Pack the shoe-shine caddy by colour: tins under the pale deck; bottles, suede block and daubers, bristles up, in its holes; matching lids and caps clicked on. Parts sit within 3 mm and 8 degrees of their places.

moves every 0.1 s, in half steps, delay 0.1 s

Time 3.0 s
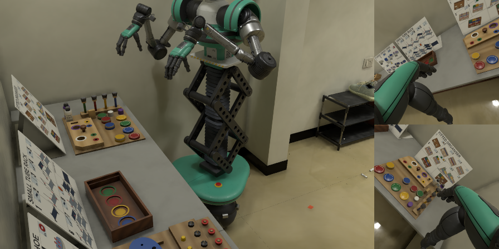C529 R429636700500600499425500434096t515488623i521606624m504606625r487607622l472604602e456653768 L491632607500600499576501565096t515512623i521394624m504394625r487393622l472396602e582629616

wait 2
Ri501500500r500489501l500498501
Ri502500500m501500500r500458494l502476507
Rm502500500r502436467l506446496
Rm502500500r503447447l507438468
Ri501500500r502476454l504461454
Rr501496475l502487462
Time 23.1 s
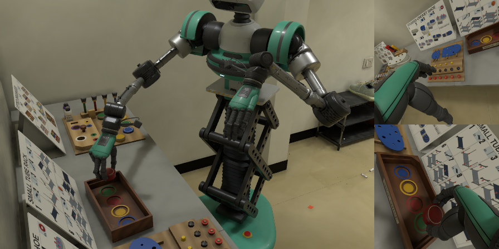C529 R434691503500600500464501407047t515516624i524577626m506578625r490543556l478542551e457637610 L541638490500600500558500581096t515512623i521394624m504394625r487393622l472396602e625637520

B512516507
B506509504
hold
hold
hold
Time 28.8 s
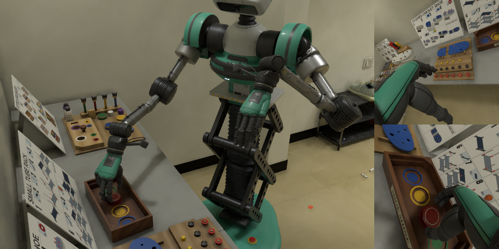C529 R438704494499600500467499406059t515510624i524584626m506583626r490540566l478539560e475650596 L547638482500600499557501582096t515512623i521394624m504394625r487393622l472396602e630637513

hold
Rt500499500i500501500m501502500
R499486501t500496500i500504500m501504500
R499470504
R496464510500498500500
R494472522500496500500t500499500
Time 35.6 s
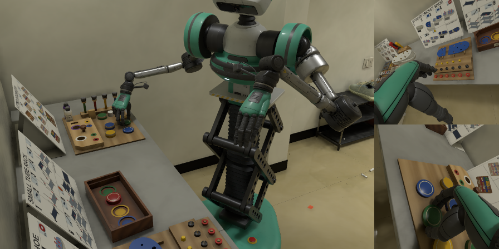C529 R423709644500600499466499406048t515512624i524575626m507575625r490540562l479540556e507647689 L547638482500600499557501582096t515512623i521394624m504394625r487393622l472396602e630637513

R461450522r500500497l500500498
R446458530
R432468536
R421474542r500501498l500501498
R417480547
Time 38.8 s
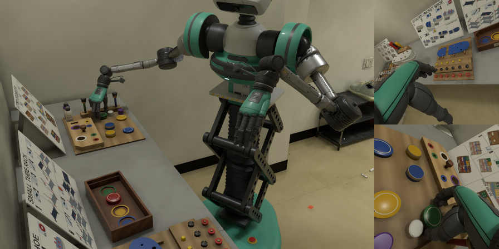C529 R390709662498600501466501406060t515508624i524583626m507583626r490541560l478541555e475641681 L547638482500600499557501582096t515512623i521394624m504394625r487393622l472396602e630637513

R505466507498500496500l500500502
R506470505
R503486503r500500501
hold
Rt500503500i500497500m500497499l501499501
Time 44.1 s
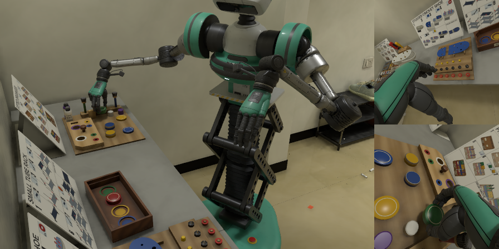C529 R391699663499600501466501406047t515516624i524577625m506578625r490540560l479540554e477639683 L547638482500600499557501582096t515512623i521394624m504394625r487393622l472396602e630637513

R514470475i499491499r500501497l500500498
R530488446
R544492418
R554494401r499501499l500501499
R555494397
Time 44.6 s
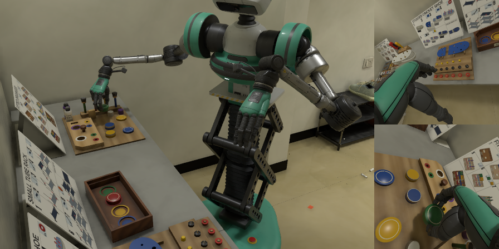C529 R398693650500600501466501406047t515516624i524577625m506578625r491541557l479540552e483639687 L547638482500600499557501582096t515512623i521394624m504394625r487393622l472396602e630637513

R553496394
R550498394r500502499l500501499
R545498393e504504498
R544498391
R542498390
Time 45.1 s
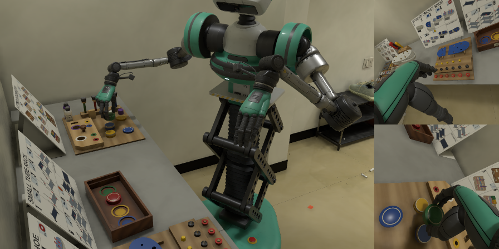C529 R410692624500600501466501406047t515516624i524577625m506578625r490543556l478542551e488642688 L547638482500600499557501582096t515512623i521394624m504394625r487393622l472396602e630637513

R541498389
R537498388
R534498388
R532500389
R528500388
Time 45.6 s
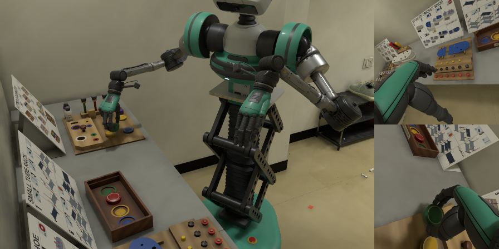C529 R420692596500600501466501406047t515516624i524577625m506578625r490543556l478542551e482643683 L547638482500600499557501582096t515512623i521394624m504394625r487393622l472396602e630637513

R527500387
R524500387
R521502387
R517504386
R515504384
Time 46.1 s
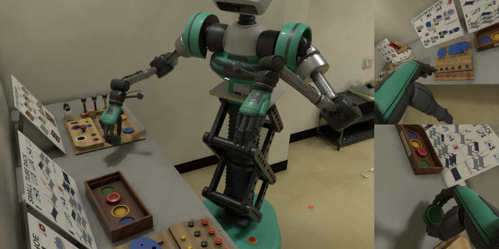C529 R427692567500600501466501406047t515516624i524577625m506578625r490543556l478542551e469646668 L547638482500600499557501582096t515512623i521394624m504394625r487393622l472396602e630637513

R514504383
R511504383
R508504383
R505506384
R504506382
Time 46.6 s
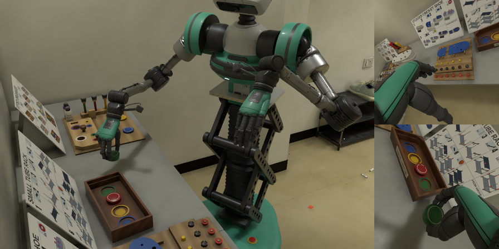C529 R430693538500600500467500406047t515516624i524577625m506578625r490543556l478542551e465653643 L547638482500600499557501582096t515512623i521394624m504394625r487393622l472396602e630637513

R501508382
R500508387
R499510402
R499510426
R499508459
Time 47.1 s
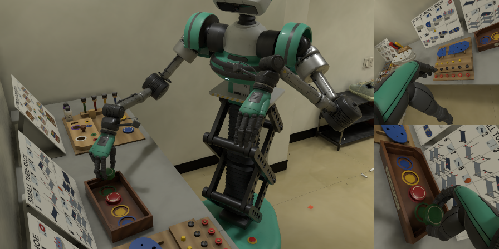C529 R430695511500600500467500406047t515516624i524577625m506578625r490543556l478542551e466652615 L547638482500600499557501582096t515512623i521394624m504394625r487393622l472396602e630637513

hold
hold
hold
hold
R500520500
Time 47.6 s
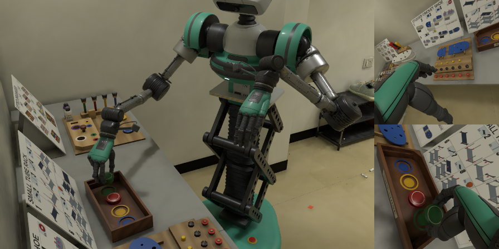C529 R430696508500600500467500406047t515516624i524577625m506578625r490543556l478542551e467651609 L547638482500600499557501582096t515512623i521394624m504394625r487393622l472396602e630637513

R501538501
R503546503
R501538501
R501528501
R500518500
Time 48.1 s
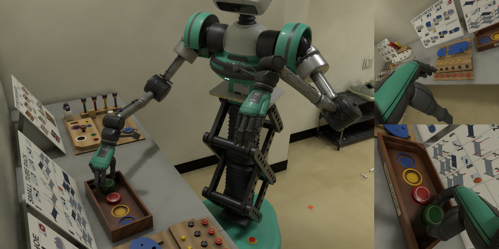C529 R430704508500600500467500406047t515516624i524577625m506578625r490543556l478542551e469652609 L547638482500600499557501582096t515512623i521394624m504394625r488393622l472396602e630637513

R497514500
R494512497
R496510499
R497506497
R500506500
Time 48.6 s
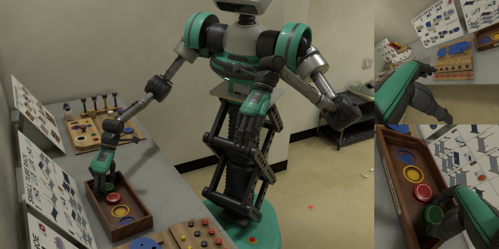C529 R429708507500600500467500406047t515516624i524577625m506578625r490543556l478542551e469652608 L547638482500600499557501582096t515512623i521394624m504394625r487393622l472396602e630637513

R501508501
hold
hold
hold
hold
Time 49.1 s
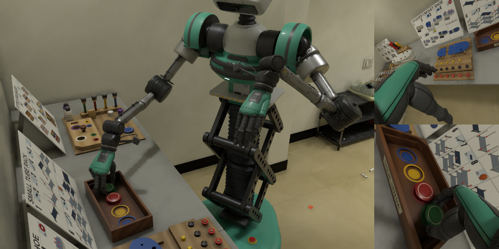C529 R429709507500600500467500406047t515515624i524577625m506578625r490543556l478542551e470652608 L547638482500600499557501582096t515512623i521394624m504394625r487393622l472396602e630637513

Rt501514498i500494499m500494499
Rt500505500i500498500m500498500
Rt500499500i500501500m500501500
Rt500499500m500501500
Rt500498500i500502500m500502500
Rt500498500i500502500m500502500
Rt500496500i500504500m500504500
Rt500497500i500504500m500503500r500499501l500499501
Rr500499502
Rr500498506l500499504
R500494500r500499504l501499504
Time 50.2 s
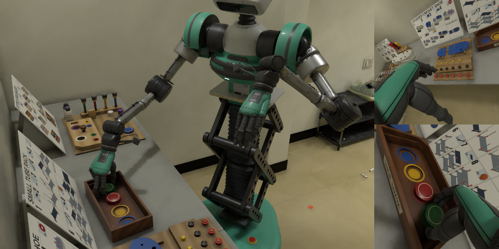C529 R429709507500600500467500406058t515510624i524583626m507583625r490542557l478541551e470652608 L547638482500600499557501582096t515512623i521394624m504394625r487393622l472396602e630637513

R500470500r500498507l501499506
R500446500t500498500i500503500m500503500r500499505
R499438504t500497500i500504500m500504500l500499504
R496448513501498499500t500497500r500500502l500500502
R489464533501496499500
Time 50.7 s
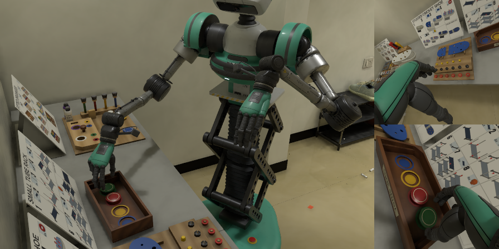C529 R429699508500600500467500406063t515508624i524586626m507586625r490540565l478539559e468651609 L547638482500600499557501582096t515512623i521394624m504394625r487393622l472396602e630637513

R482476556500492500500
R478486585500486500500
R473490605501482499500
R472492618501482499500
R476494619500482500500
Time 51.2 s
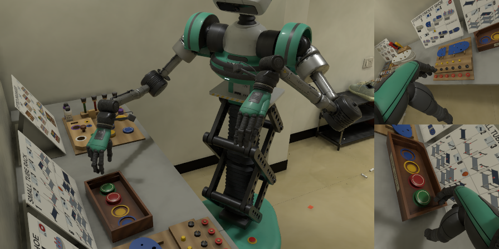C529 R424695526500600500477500403065t515507624i524587626m507587625r490540566l478539559e463652624 L547638482500600499557501582096t515512623i521394624m504394625r487393622l472396602e630637513

R481496620500480500500
R485498621501480499500
R488500621500480497500
R492502622500482497500
R496502621501482499500e516472593
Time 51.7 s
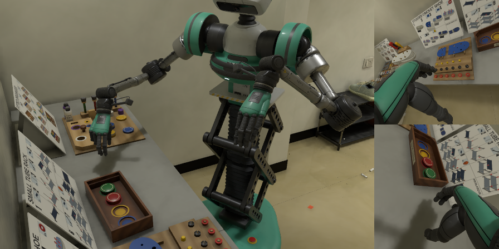C529 R420694556500600499493499400065t515507624i524587626m507587625r490540566l478539559e461648651 L547638482500600499557501582096t515512623i521394624m504394625r487393622l472396602e631637513

R501504622501480499500e523474585
R505506620501480499500
R509508621501480499500
R513514620501482499500
R518520618501482499500
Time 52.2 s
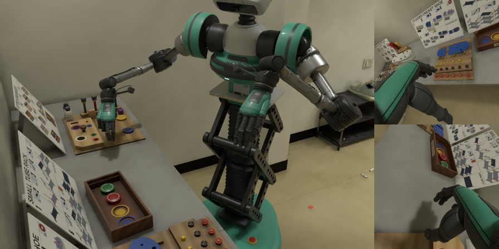C529 R421695587499600499509499400065t515507624i524587626m507587625r490540566l478539559e468641672 L547638482500600499557501582096t515512623i521394624m504394625r487393622l472396602e630637513

R520524618501482499500
R523526618501482499500
R527530616501482499500
R530532610501482499500
R526534591501486499500
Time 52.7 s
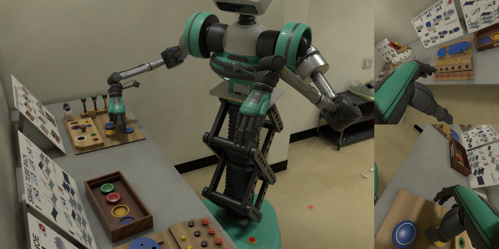C529 R426701615500600499525499403065t515507624i524587626m507587625r490540566l478539559e482641685 L547638482500600499557501582096t515512623i521394624m504394625r487393622l472396602e630637513

R519532566501490499500
R510520536
hold
hold
hold
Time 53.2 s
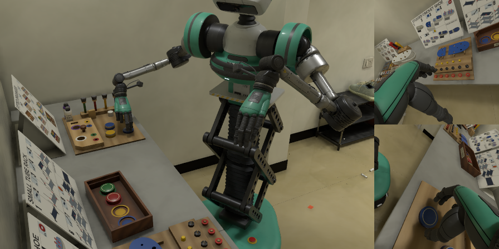C529 R430706627500600499530499405065t515507624i524587626m507587625r490540566l478539559e489641689 L547638482500600499557501582096t515512623i521394624m504394625r487393622l472396602e630637513

R500504500
R500510500501500499500
R501520501
R501528501
R501526501
R500518500
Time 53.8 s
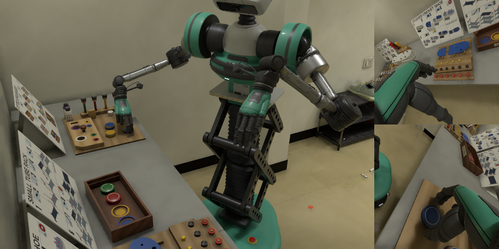C529 R430710627501600500530500405065t515507624i524587626m507587625r490540566l478539559e488642688 L547638482500600499557501582096t515512623i521394624m504394625r488393622l472396602e630637513

R500510500
R500506500501500501500
hold
Rt500504500i500498500m500497501
Rt500506500i500495500m500495500
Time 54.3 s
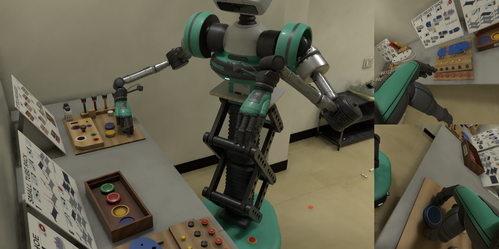C529 R430712627501600500530499405065t515507624i524586625m507586625r490540566l478539559e488642687 L547638482500600499557501582096t515512623i521394624m504394625r487393622l472396602e630637513

Rt500506500
Rt500505500i499495500m499495500
Rt500505500i499495500m499495500
Rm500495500
Rt500504500
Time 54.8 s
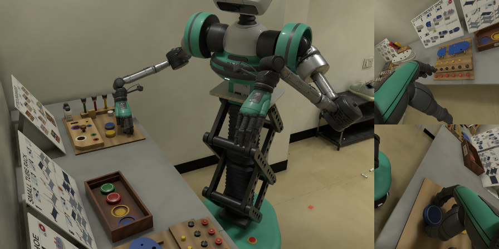C529 R430712626501600499531499405054t515514624i524585625m506581625r490540566l478539559e488642687 L547638482500600499557501582096t515512623i521394624m504394625r487393622l472396602e630637513

Rt500499500i500495500m500501500
Ri500495500
hold
Rt500502500i499499500m500499500
Rt500507500i499496500m500496500r500500499l501500499
R499502504t501510499i499495500m500494500r500500497l501500497
R497490503
R494474503t500509499i500495500m500493499r500500497
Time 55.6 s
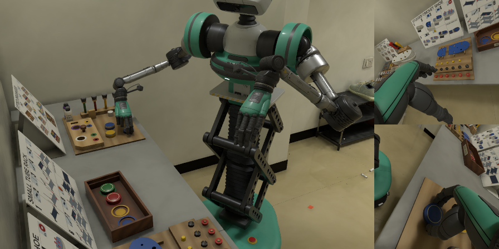C529 R430711627501600500530500405049t515517624i523581625m506581625r490540564l479540557e488642687 L547638482500600499557501582096t515512623i521394624m504394625r487393622l472396602e630637513

R486462504t500509499m500492499r500500497l500500498
R474458508l500500498
R454456515r500500497l500500498
R436456523r500500497l500501498e454478491
R423462525e444476485
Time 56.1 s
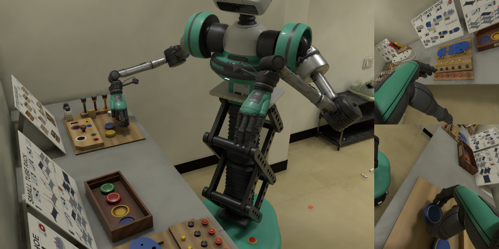C529 R423702629500600500530500405048t515517624i524580625m506580626r490540560l479540554e485640688 L547638482500600499557501582096t515512623i521394624m504394625r487393622l472396602e630637513

R419472527500500500500r500501498l500501498e441476479
R432482522
R449492518
R474498511t499510499r499501499l500501499
hold
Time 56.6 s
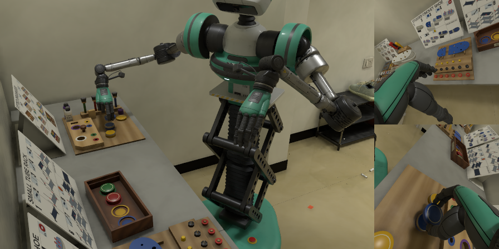C529 R407697635501600500531500405048t515517624i524580625m506580626r491541558l478541552e472635683 L547638482500600499557501582096t515512623i521394624m504394625r487393622l472396602e630637513

hold
Rr500501499l500500499
R500500500
R499516501497500503500t501511498m500493498r500501499
R496544507493500510500m500492498r500501499
R498556511493500510500i500496500
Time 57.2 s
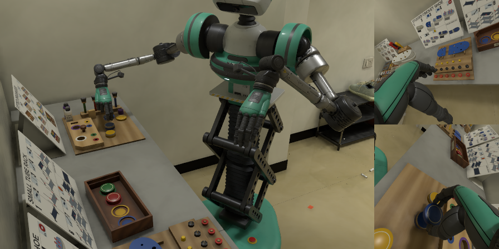C529 R406698635500600500531500405048t515517624i524580625m506580626r490542556l478542551e472635682 L547638482500600499557501582096t515512623i521394624m504394625r488393622l472396602e630637513

R499544507496500507500
R499526501
R500518500
R500512500t500506499i500498499m500496499
Rt500501500i499500500m500500501
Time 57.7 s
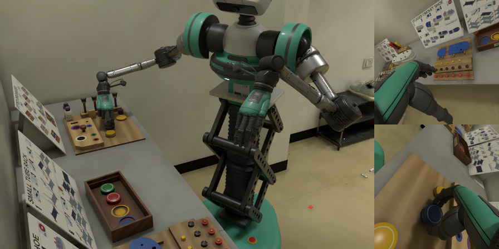C529 R405708636495600496531498405048t515517624i524580626m506580625r490543556l478542551e473639680 L547638482500600499557501582096t515512623i521394624m504394625r487393622l472396602e630637513

Rt500499500i500501500m500501500
Rt500499500i500502500m500502500
R500500500t500498500i500502500m500502499
Rt500497500i500503500m500503500
hold
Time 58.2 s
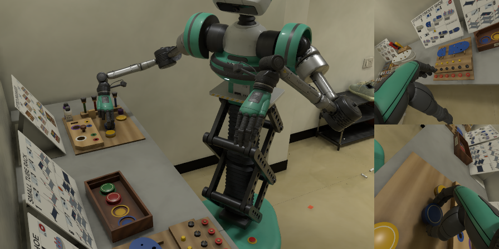C529 R406709636495600497531498405054t515514624i524583625m506583625r490543556l478542551e473639680 L547638482500600499557501582096t515512623i521394624m504394625r487393622l472396602e630637513

Rt500497500i500501500m500501500r500499502l500499501
R500490500503500497500i500499500m500499500r500498506l501498505
R501470499505500491500r500499505l501499504
R500466497507500490500t500507500i500495500m500494500r500499508l501499508
R501478499t500512500i500490500m500489500r500499506
Ri500488500m500488500l500499504
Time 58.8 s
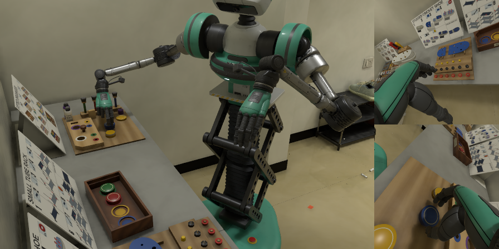C529 R406704636500600500531500405051t515514624i524581626m506580626r490541563l479540557e472637680 L547638482500600499557501582096t515512623i521394624m504394625r487393622l472396602e630637513

Rt500503500i499498500m500498500r500500501
Ri500498500m500498500
Rt500499500i500498500m500499500
Rt501504499i500494499m500495499r500500499l501500499
Rt500501500i500498500m500498500r500500501l501500500
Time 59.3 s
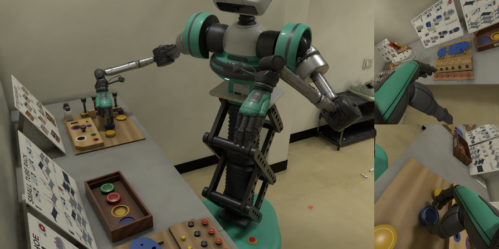C529 R406704636500600500531500405037t515521624i524572626m506572626r490540566l478539560e471637680 L547638482500600499557501582096t515512623i521394624m504394625r488393622l472396602e630637513

Rt500502500i500499500m500499500r500500501
R500500500t500505499i500498499m500497499r500500499l500500499
R500506500t500501500i500499500m500499500r499500500l499500500
R500518500i500501500m500501500r499500500l499500500
R500526500i500502501r500500501l500500501
R500528500m500501500
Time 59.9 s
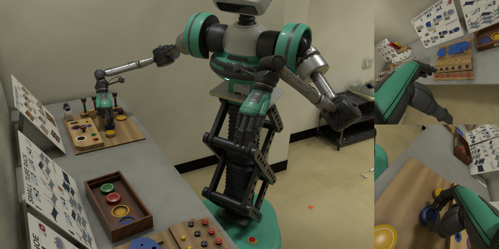C529 R406705636500600500531500405030t515524624i524569625m506569625r490540566l478539559e471637680 L547638482500600499557501582096t515512623i521394624m504394625r487393622l472396602e630637513

R500524503
R500524503
Rm500502501
hold
Rt500501501i500503501
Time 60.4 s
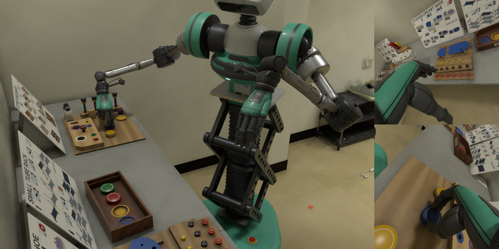C529 R406707635500600499531499405031t515522624i524569625m506569625r490540566l478539560e471638679 L547638482499600499557501582096t515512623i521394624m504394625r487393622l472396602e630637513

R499520504t500498501i500507501m500507501
R499504504t500491501i500514501m501514501
R499488501t500483500i499522500m501521500e502488510
R499486499t500479499i499525499m501522500
R500490500t500490499i500510499m500511499
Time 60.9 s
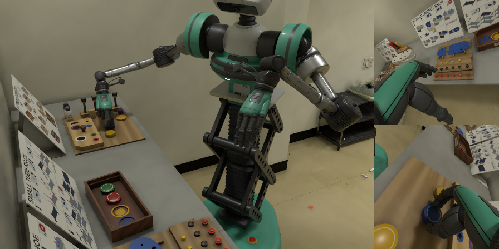C529 R406706636500600500531500405051t515515625i524581626m507581625r490540566l478539560e471638680 L547638482500600499557501582096t515512623i521394624m504394625r487393622l472396602e630637513

R503510500t500498499i501499500m499500500
R503522500t500503500i501494501m499494500
R500524500
R499516501i500498500
R499508501i500499500
